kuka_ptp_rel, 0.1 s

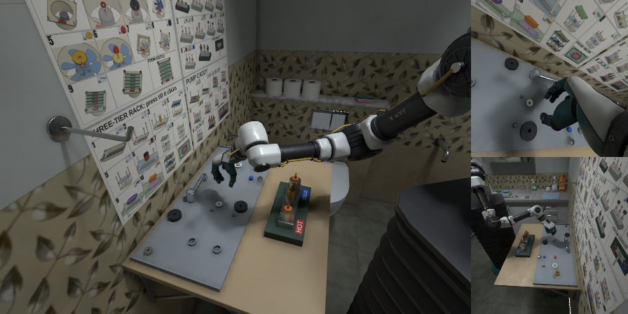R joints -3 39 101 9 -75 57, 415 -498 125, -1 0 -100, 67 -74 -1, 31, tips 15 24 124, 24 69 125, 6 69 125, -10 40 66, -21 39 59. Torso joints 412. Base. Camera 474 134 638, -13 -83 -55, -98 17 -3

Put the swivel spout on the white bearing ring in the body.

PTP_REL {A1 4.63, A2 -0.57, A3 -6.73, A4 2.19, A5 3.64, A6 -6.96}
GRIP(31.4)
